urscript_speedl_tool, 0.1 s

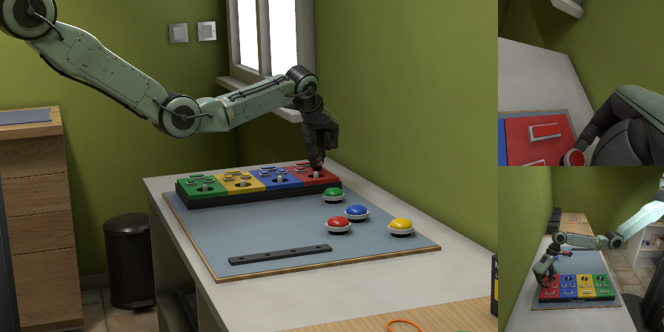R 162 493 2061, 0 100 0, 50 0 87, 13, tips 19 33 148, 21 75 150, 9 54 76, -13 51 68. Base. Camera 572, -1 24 97, 100 5 0

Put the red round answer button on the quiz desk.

speedl(in_tool([-0.003, 0.000, 0.018, 0.00, 0.00, 0.00]), a=5)
rq_move(255)
set_thumb([0.000, 0.000, 0.000])
set_index([0.000, 0.000, 0.000])
set_middle([0.000, 0.000, 0.000])
set_ring([0.000, 0.000, 0.000])
set_base([0.000, 0.000, 0.00])
